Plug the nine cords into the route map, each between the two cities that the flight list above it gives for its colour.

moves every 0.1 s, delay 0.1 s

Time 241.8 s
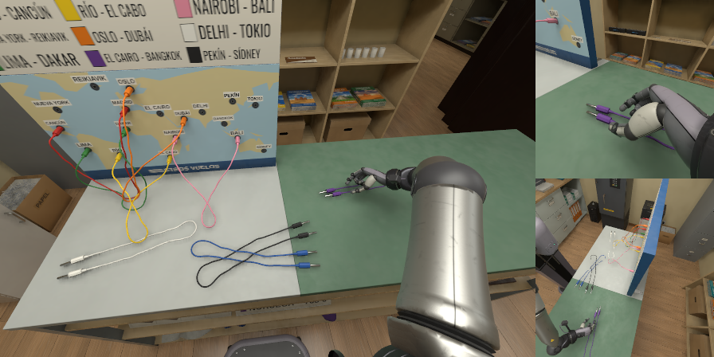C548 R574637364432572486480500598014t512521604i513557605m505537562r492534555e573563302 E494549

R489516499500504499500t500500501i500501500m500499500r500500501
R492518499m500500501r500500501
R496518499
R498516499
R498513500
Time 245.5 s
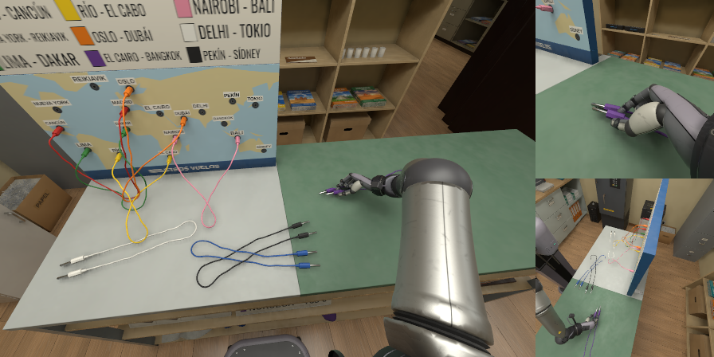C548 R566643365432572489484500599004t513527604i513549605m506538553r492535548e569562304 E494549

R472450484492515514500r500501500
R461452479489520518500t501507498m500500501
R453456476487522521500
R447460474486522523500
R442463474486522524500
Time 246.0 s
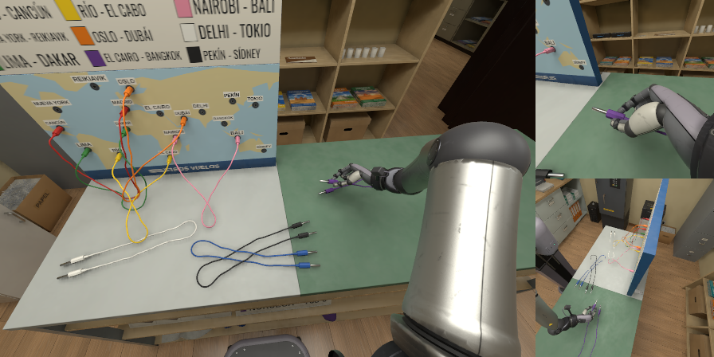C548 R555624360419559498503508600005t513527604i513550605m506538554r492536548e566541298 E494549

R439466476485521524500
R436469479484520524500
R434471482482519524500
R432473486480518523500
R431474490478518522500
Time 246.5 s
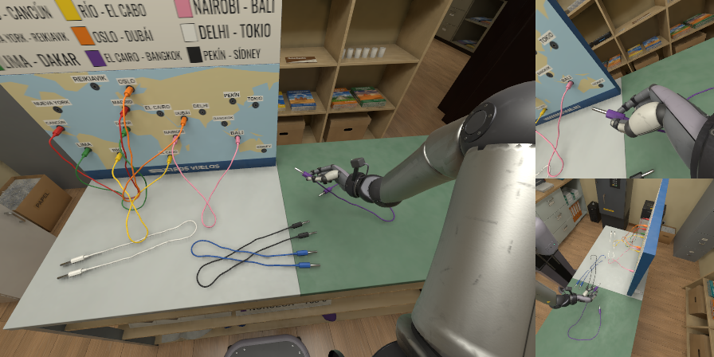C548 R531610352406531514525533591005t513527604i513550605m506538554r492536548e561526289 E494549

R430477495476518520500
R431479501475518518500
R433481507473518516500
R435483512472518515500
R437486518471518513500
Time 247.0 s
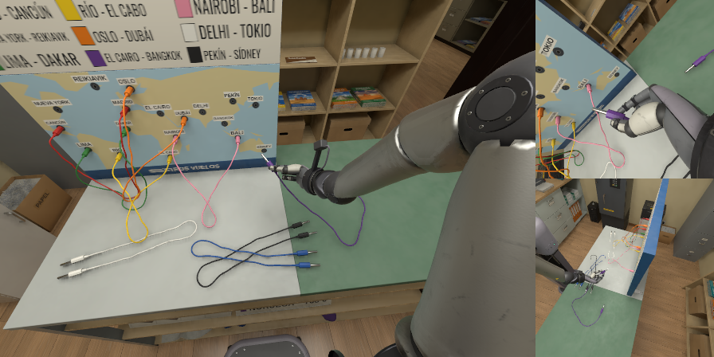C548 R505600352406512532532567568005t513527604i513550605m506538554r492536548e551518284 E494549

R439488524471518512500t502509498i501492498
R442490531471519511500t502510497i501490497m500500499
R446492536471519510500t502511497i502489496r500500499
R452495540472518509500t501512496i502487495e476524525
R460498541476516507500t502514495i503486494e473527525
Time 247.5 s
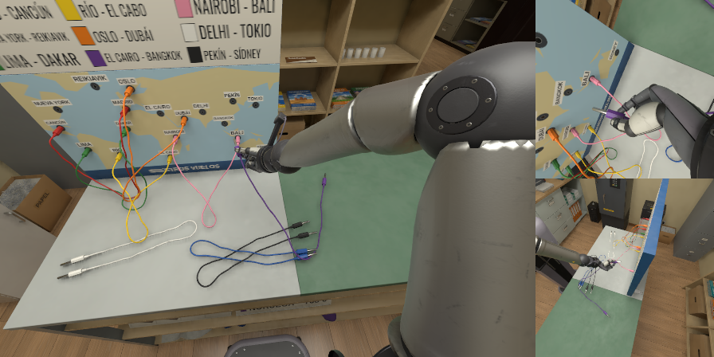C548 R482596363414513550531591528004t514527604i513550606m506538553r492536548e544520288 E494549

R469500538482512506500t502515495i503485494e474527522
R479501532489507503500
R488501524
Rt501512496i500487495
Rt501507498i499492497m500500499
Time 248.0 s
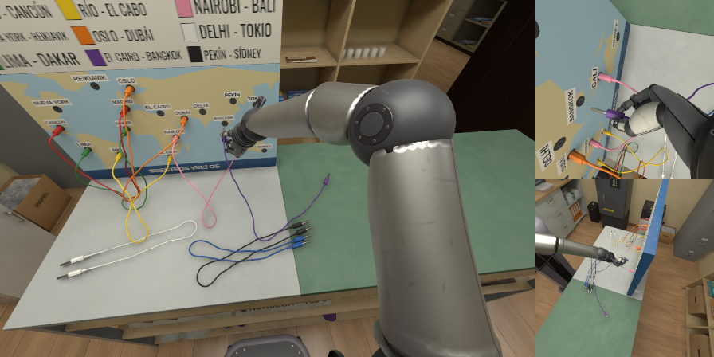C548 R471596377422521559527596501004t514527604i515549605m506538553r492536547e535530296 E494549

Rt501506499i499494498
Rm500500501r500500501
Rt501507498
hold
hold
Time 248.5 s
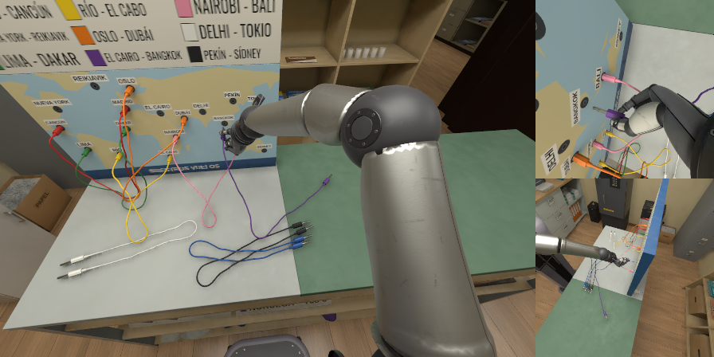C548 R470596379422521559527596500005t514527605i513550605m506538553r492536547e534531297 E494549

R500499499
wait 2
R501499501500501500500
R501498504500502500500
R501498506
R500498508
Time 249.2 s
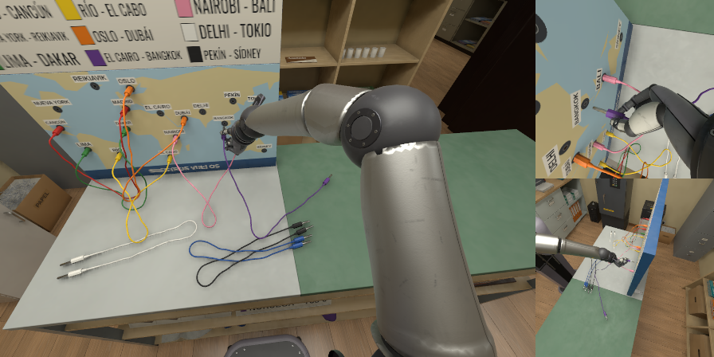C548 R470596380423521560527596500004t514527604i513550605m506538554r492536548e534531297 E494549

R500499508500501500500
R499499507
R499499506
R499499505
R499499504
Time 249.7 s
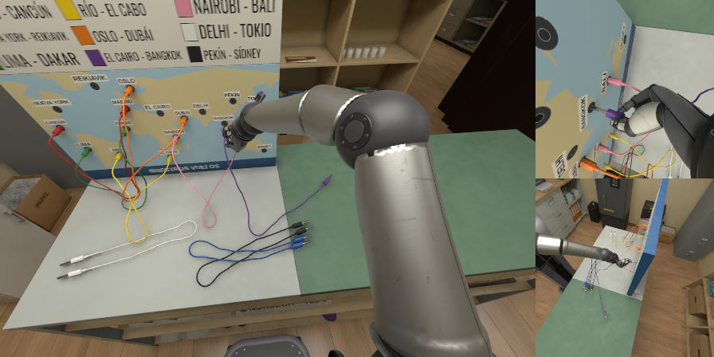C548 R471596383423521561527596500004t514527604i513550605m506538554r492536548e533533298 E494549

R499499503
R499499502
hold
hold
hold
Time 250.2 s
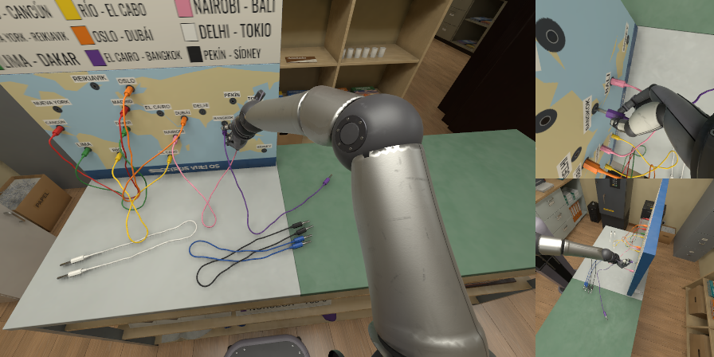C548 R470596385423521561526596500004t514527604i513550605m506538554r492536548e533534299 E494549

R499499501t500508498i501491497
R499499503t500513496i502487495
Rt501514496i503486495
R499499502m500500499
R499499504i502486495r500500499
R498498508
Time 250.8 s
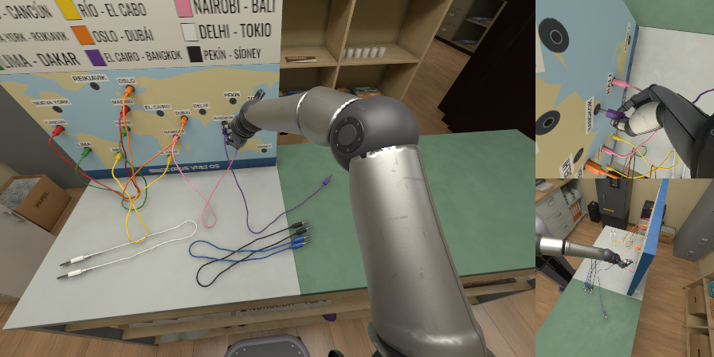C548 R470596386423521561527596500004t514528604i514550605m506538554r492536548e533535299 E494549

R498497512t502515495i502484494
R498497514t503518493i504481492
R498497515t503521491i504478490
R498497514t503523490i505475488
R498496516t505525488i506472485
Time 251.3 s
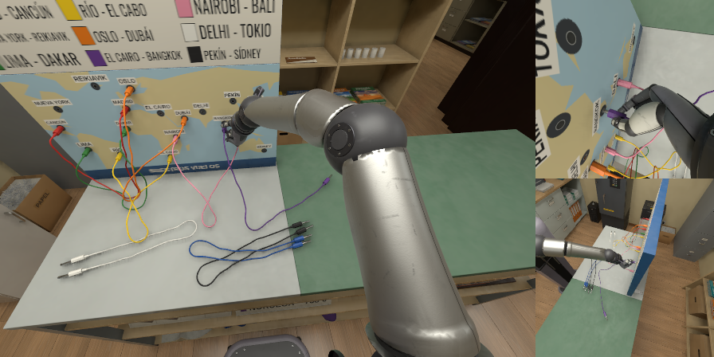C548 R470596389423522560527596499003t512529604i513550605m506538553r492536547e531539302 E494549

R498496518t506528486i507469483
R498496517t507527487
Rt507526487i507469483
hold
hold
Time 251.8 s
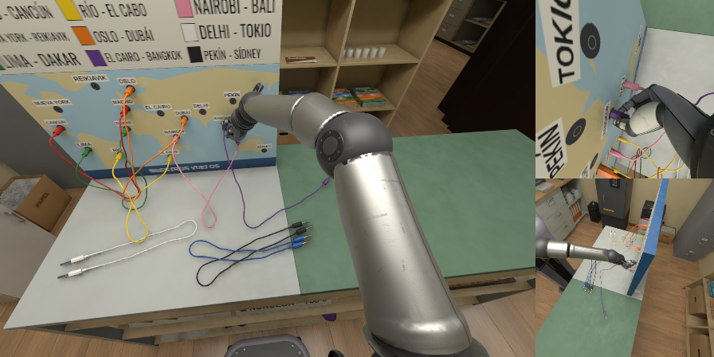C548 R469595393423522560527596499002t511530603i513551606m506538553r492536547e530542303 E494549

hold
hold
R500498501
R500498498
R501499496
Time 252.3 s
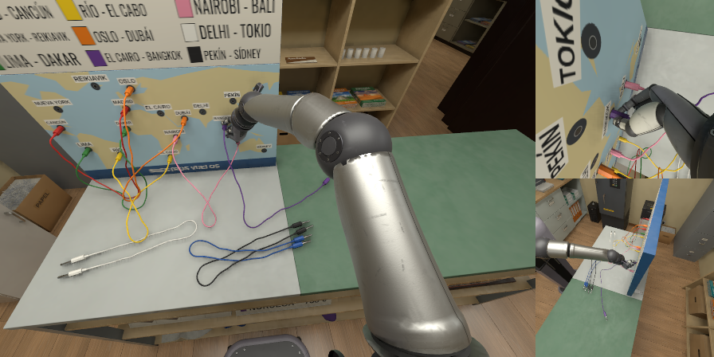C548 R469595393423522560527596499002t511530603i513551606m506538553r492536547e530542303 E494549

R501499495t506520491i505476489
R501499495t501507498i501491498
Rt499500500i500501500
Rt499498500i500502500
Rt499498499i500503499
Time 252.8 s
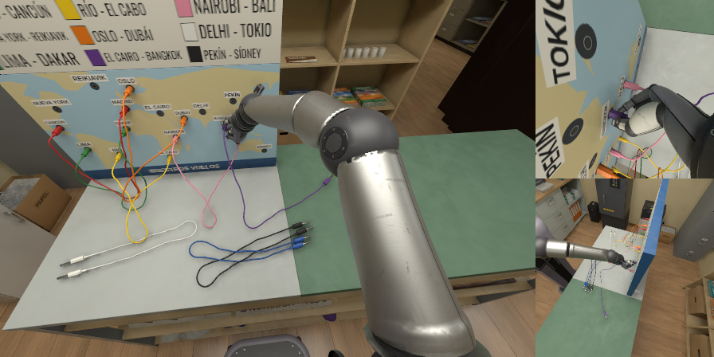C548 R470595391424521561527596500004t512528604i513552606m506538553r492536547e531540302 E494549

Rt500497499i500504499
Rt500495500i500505499m500498503r500499504
Ri500503500m500498504r500498505
Rt501497501m500498506r500498507
Rt501498501m500500505
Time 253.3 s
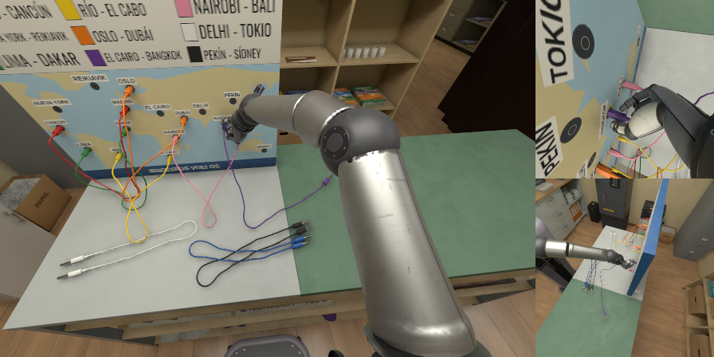C548 R470595391423521561527596500011t512523604i513558605m506536556r492534551e531540302 E494549

Ri500499500m500501505r500500503
Rm500500502r500500502
Rm500500502
Rm499501501
hold
R500499498t500498500i500502500m500501501
R504498495
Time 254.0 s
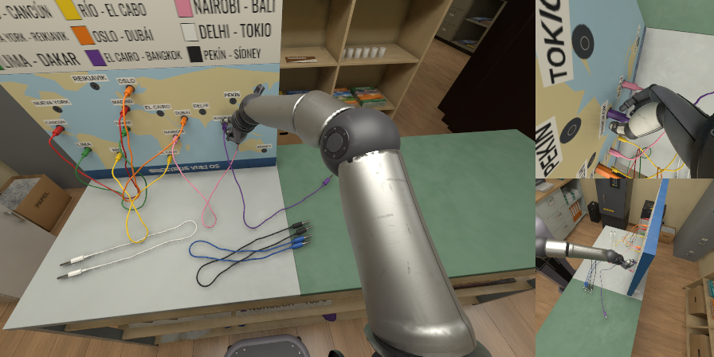C548 R470595391423521561527596500013t512521604i513557605m505537562r492534555e531540302 E494549

R509497490
R517496481501500500500
R524497471504500500500
R531508460513500497500
R536520452523501494500
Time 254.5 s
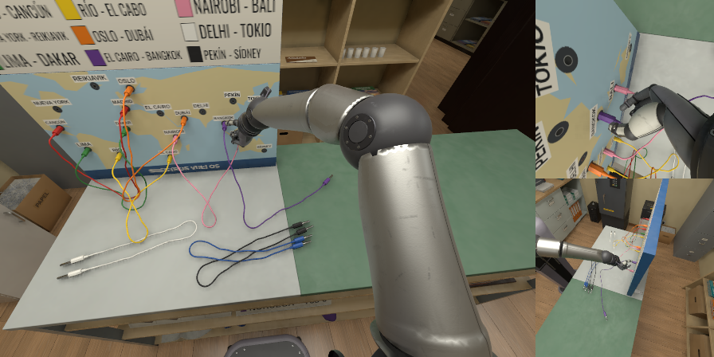C548 R475595385424520561527596502016t512520604i513559605m506537562r492534555e535534299 E494549

R540533449531502493500e476470472
R543539449536504493500e463487483
R546542453537507494500e460508499
R550543457536510494500e474528517
R555542463531514492500e482540526
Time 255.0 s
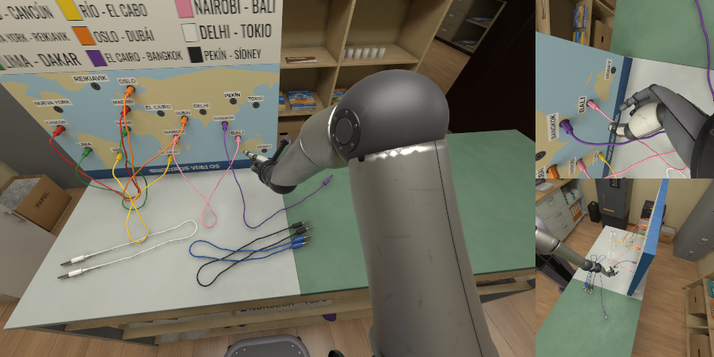C548 R491608368427498569535585539016t512520604i513559605m506537562r492534555e529525292 E494549

R558540467524519491500
R560535475513524489500
R560530482501529488500
R557521492490531486500e497502500
R552514500481531485500e497488491
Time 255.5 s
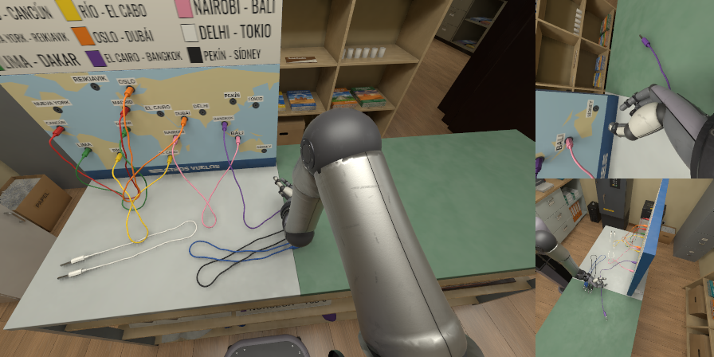C548 R512621358445488582555569547016t512520604i513559605m506537562r492534555e524539300 E494549

R545507506475530484500e501479487
R538503510472529484500e498479486
R533501513470527485500e500484489
R528500516469525485500e506492496
R524500519468523484500e512502505
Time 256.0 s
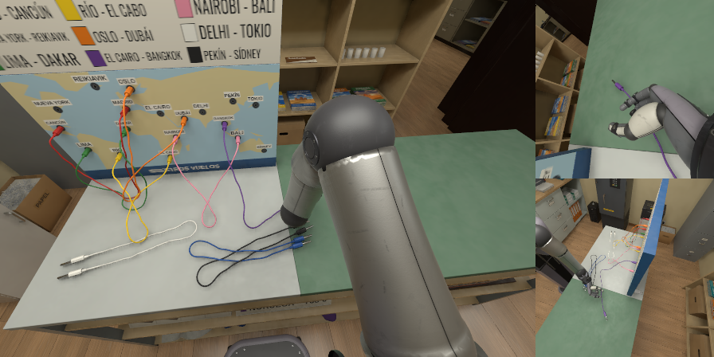C548 R533626360484524596581559499016t512519604i513559605m506537562r492534556e524533296 E494549

R522501520468522483500e517514514
R522505520467521482500e516528521
R522509519467520481500
R520514517470518481500
R518518515474515483500
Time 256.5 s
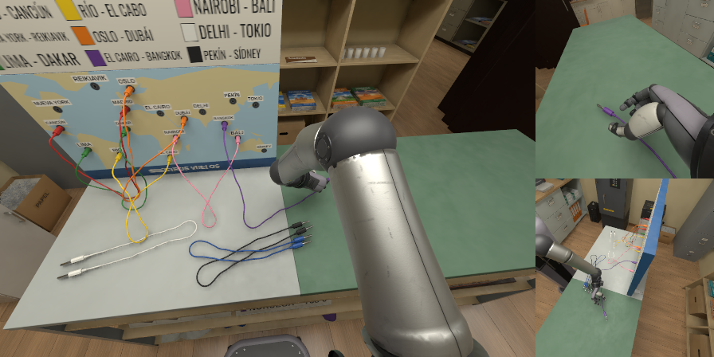C548 R545628369525563574584524451016t512519604i513559605m506537562r492534556e529539301 E494549

R513521511481510487500
R510521508488506492500
R506515504
R503508502
hold
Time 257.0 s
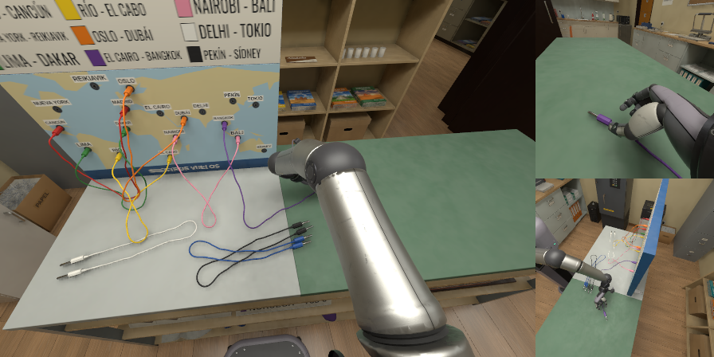C548 R551636372542572555579500439016t512519604i513559605m506537562r492534556e529558308 E494549

hold
hold
hold
R505502503500502500500
R511505508500504500500
R515510511500505500500
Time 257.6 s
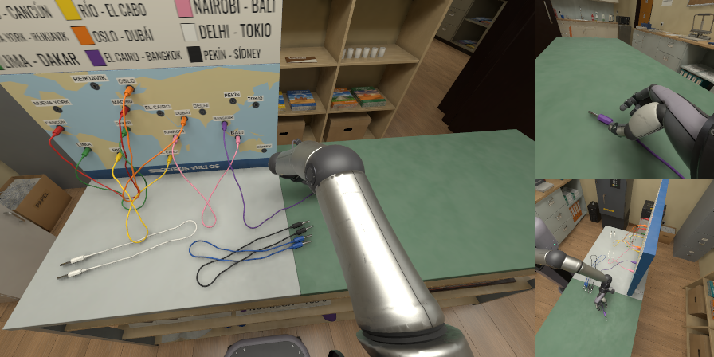C548 R552637373543572555579500438016t512520604i513559605m506537562r492534556e529560308 E494549

R516514512500505500500
R513518509
R509520506t500502500i499497500
R504519502t500505499i500496499
R501516500501500500500t500502500i500498500
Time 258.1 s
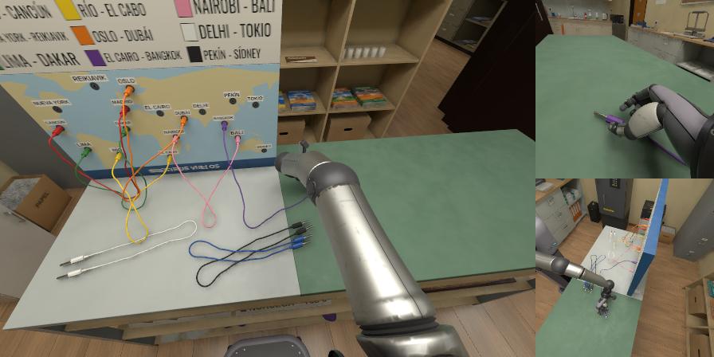C548 R557644377546572552575500434015t512520604i512558605m506537562r492534556e532571310 E494549

R500510499t501505499i501496499
Rt500499501i500500501
Rt500504499i500496499m500500499r500500499
Rt500509498i501492498m500500497r500500497
Rt501515496i502486496
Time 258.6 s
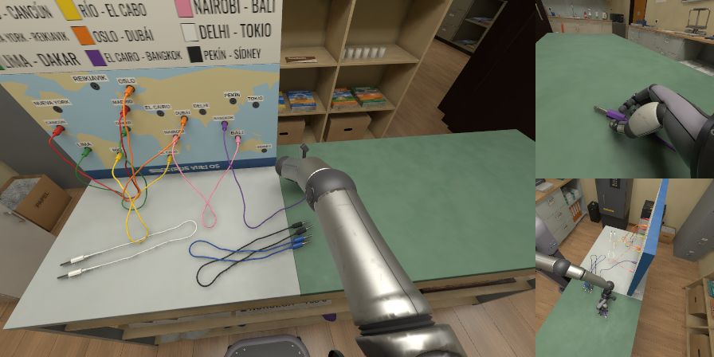C548 R557647377546572553575501434008t513525604i513554605m506537562r492534555e532575310 E494549

Rm500500497
Rt500507498i501494498m500500497r500500498
Rt499502499i500497499r500500498
Rm500500497r500500498
Rr500500498
Rt499504499m500500498r500501498
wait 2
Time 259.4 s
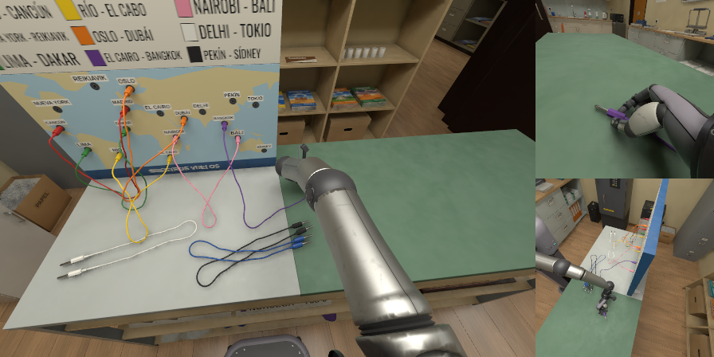C548 R557647377546572553575501434004t514527603i513551604m506537555r492534549e532575310 E494549

R499494499
R499488499m500500499r500501499
R499476498
R498466494500499500500
R491457483500494502500
R483453471499489503500t501505499i501496499e498422485
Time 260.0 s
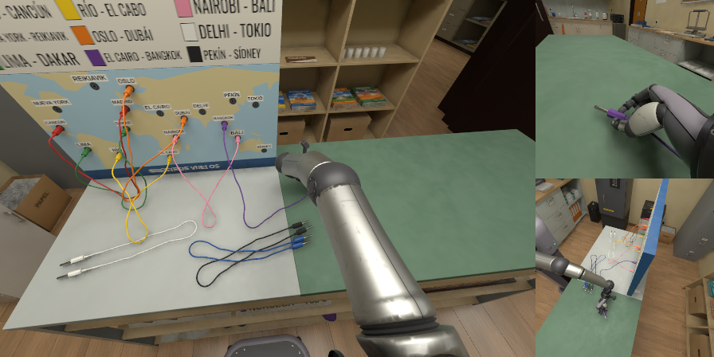C548 R557642377545572553575500434004t513527603i513551604m506537554r492535548e532569310 E494549

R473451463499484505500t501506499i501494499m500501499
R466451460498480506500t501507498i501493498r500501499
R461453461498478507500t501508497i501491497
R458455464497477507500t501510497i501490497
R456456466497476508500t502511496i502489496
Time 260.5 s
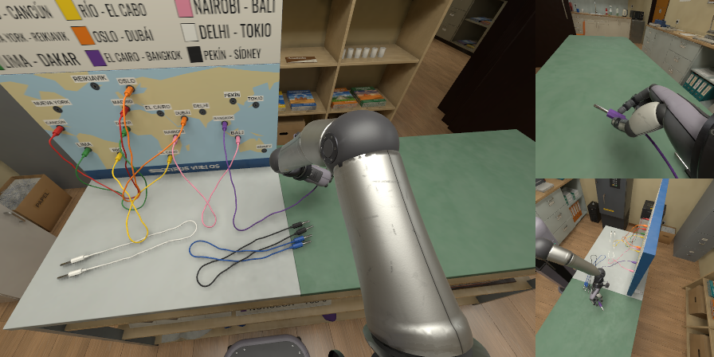C548 R547623365529575560587505452003t513529603i513550604m506538553r492536547e532539301 E494549

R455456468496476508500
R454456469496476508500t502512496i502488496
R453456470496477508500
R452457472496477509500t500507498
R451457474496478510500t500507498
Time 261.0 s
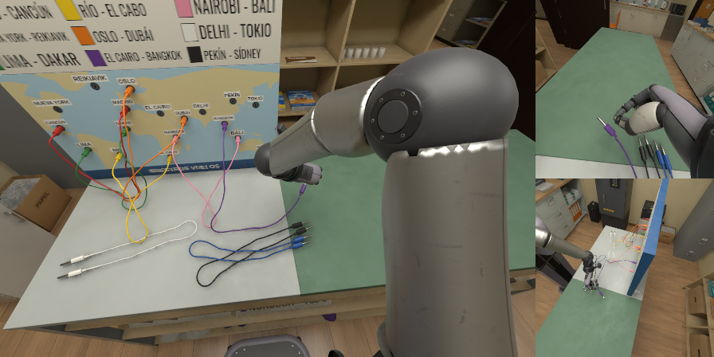C548 R529607353501579561597514481000t514535601i514544603m506538553r492536547e535519286 E494549

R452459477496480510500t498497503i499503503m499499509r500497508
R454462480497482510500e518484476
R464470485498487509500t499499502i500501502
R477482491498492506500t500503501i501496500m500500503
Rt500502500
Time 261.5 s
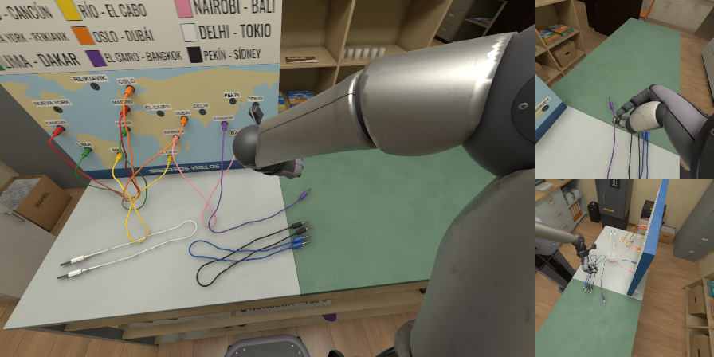C548 R510591344475580555596526506000t513533604i514547606m505537561r492533555e542511275 E494549

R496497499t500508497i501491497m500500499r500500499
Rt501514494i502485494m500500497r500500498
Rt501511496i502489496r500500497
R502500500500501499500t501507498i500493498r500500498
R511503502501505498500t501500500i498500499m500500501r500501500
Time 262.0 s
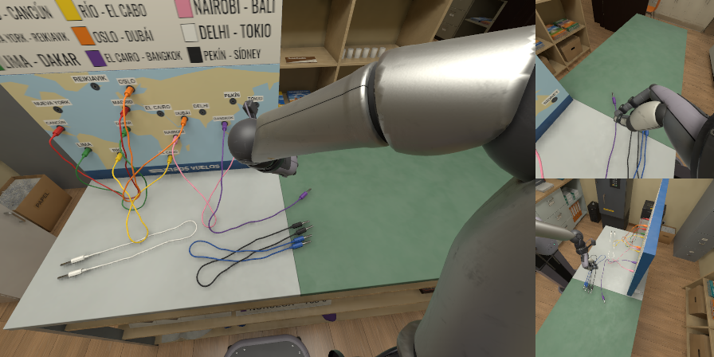C548 R507589343471580553595529509000t512536604i517542605m505537560r492533553e543510274 E494549

R522508504501510496500t500489500i497511500m500500502r500500502
R536513507501515494500t500484500i498518501m500500503r500500503
R547518510501519493500t500486500i498515500
R555521512502521492500m500500501
R559523513502521492500
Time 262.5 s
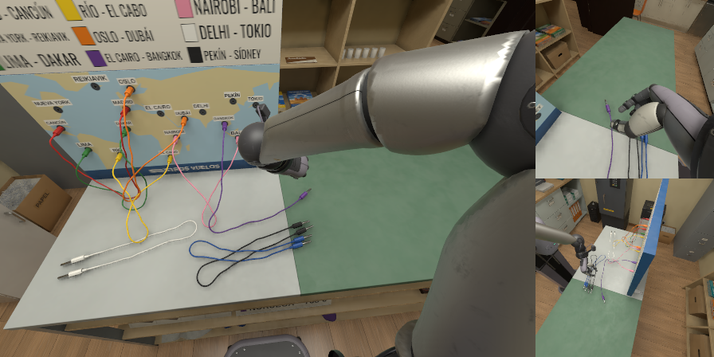C548 R517593345483581556597524496012t512522604i513557606m505537562r492534555e543511276 E494549

R559523513502519492500
R555522512502517493500e498512518
R546520510501514494500e497512516
R536516508501511495500e497510514
R522510504501507497500e499507509
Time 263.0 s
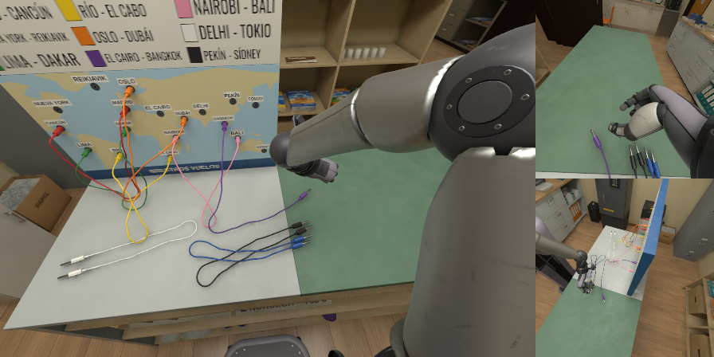C548 R540602350505580560595515472016t512519604i513559605m505537563r492534555e542516282 E494549

Rt500501500
hold
hold
hold
R499499500
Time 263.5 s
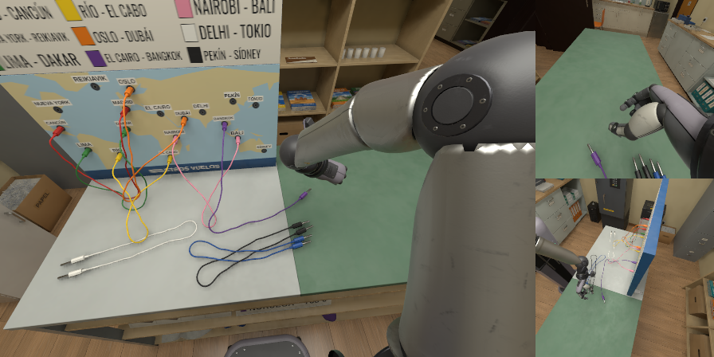C548 R546605351511579560593513466016t512520604i513560605m505537563r492534555e542517284 E494549

B500504500
B500515500
B500528500
B500541501
B500551501
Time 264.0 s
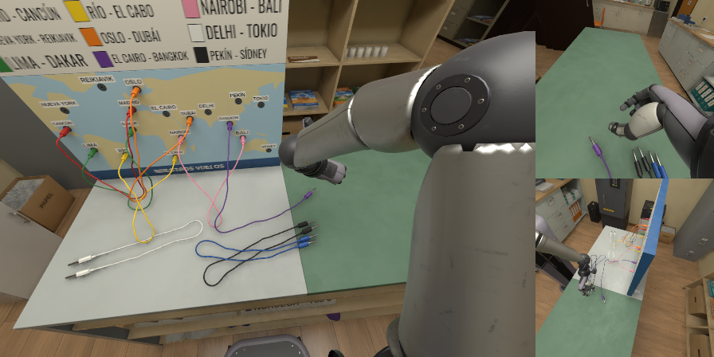C548 R545605351511579560593513466015t512520604i513560605m505537563r492534555e542517285 E494549

B501559501
B501563501
B500564501
B500561500
B500556500
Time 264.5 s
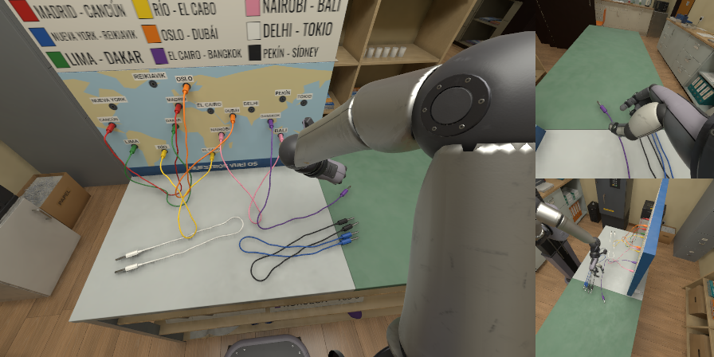C548 R546605351511579560593513466015t512520604i513560605m505537563r492534555e545517285 E494549

B501548501
B500538501
B500525500
B500512500
hold
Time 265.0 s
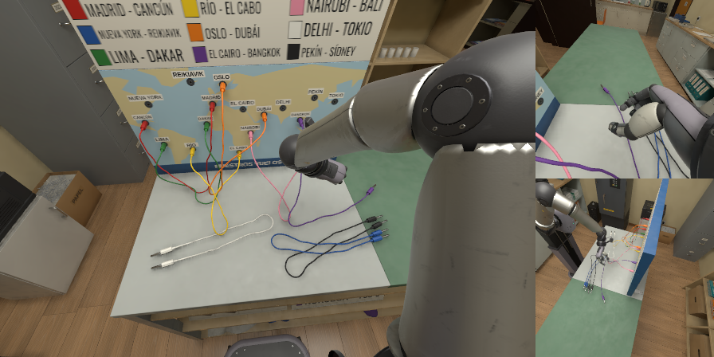C548 R546604352511579560593512466015t512520604i513560605m505537563r492534555e544517285 E494549

hold
hold
hold
hold
hold
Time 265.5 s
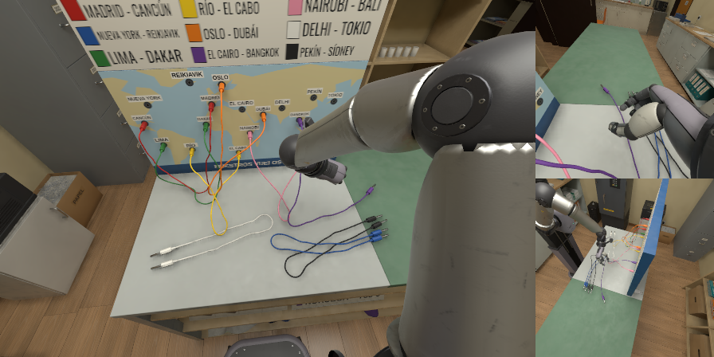C548 R546605352511579560593513466015t512520604i513560605m505537563r492534555e542517284 E494549

hold
R509502501500504498500
R518505503501508497500
R532511506501512495500
R542516509502514494500
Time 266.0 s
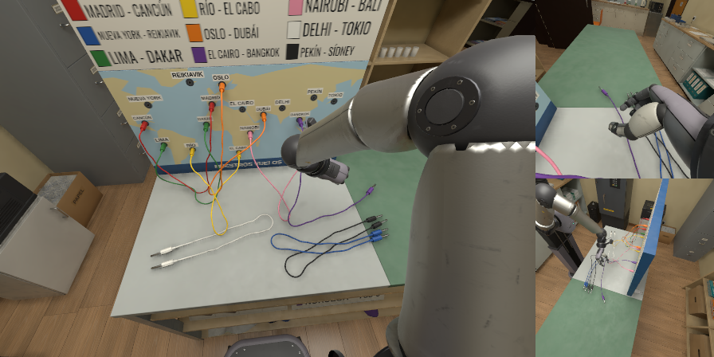C548 R549605352515579560592511462015t512520604i513560605m505537563r492534555e542518286 E494549

R550521511502515493500
R554525512502516493500
R554529512502516493500
R553533512501515494500
R550538512501514494500
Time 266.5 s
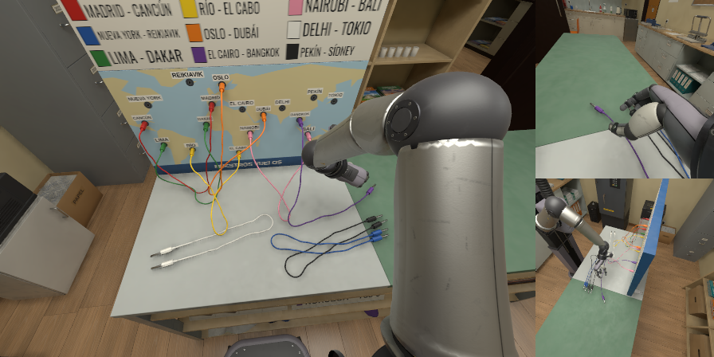C548 R567613356532576557584505445015t512520604i513560605m505537563r492534555e544527294 E494549

R546541512501513494500
R537542511502511495500
R528540509502509496500
R519535507501506497500
R511528504
